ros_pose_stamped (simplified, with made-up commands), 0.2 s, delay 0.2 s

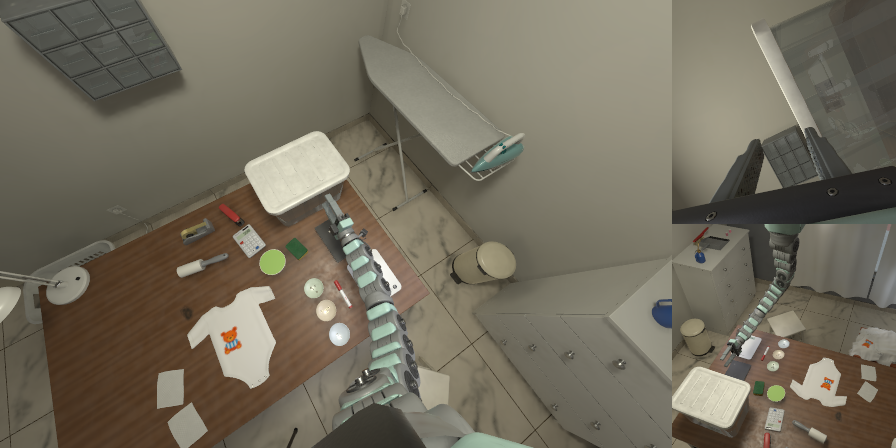R 628 -209 1041, 100 -5 1, 2 23 -97, 52. Base. Head -31 69. Camera 268 -29 1833, 31 -19 -93, -52 -85 0
pose: {position: {x: 0.6282, y: -0.2090, z: 1.0413}, orientation: {x: -0.420, y: 0.564, z: -0.455, w: 0.547}}
gripper: {position: 0.0520}
base: {forward: 0.0000, left: 0.0000, turn_left: 0.000}
head: {pan: -0.549, tilt: 1.200}

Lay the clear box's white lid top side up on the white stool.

pose: {position: {x: 0.6360, y: -0.1892, z: 1.0234}, orientation: {x: -0.499, y: 0.499, z: -0.499, w: 0.503}}
